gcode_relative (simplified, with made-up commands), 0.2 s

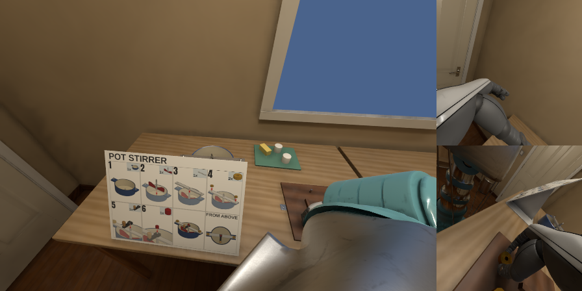R 77 -437 16, 0 0 -100, 73 68 0, 13, tips 15 27 124, 15 66 125, 7 44 72. L 531 160 523, 18 -88 -45, -98 -18 -3, 96, tips 15 12 123, 21 -106 124, 4 -106 125. Base. Head -40 40. Camera 116 -55 554, 58 -49 -64, -64 -76 0

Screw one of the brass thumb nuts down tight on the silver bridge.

T1 G91 G1 X2.1 Y0.8 Z7.3 A0.0 B0.0 C0.0 S0.0
T1 M100 (thumb) 0.1 1.4 -0.2
T1 M100 (index) 0.2 -1.4 -0.2
T1 M100 (middle) 0.0 0.1 -1.7
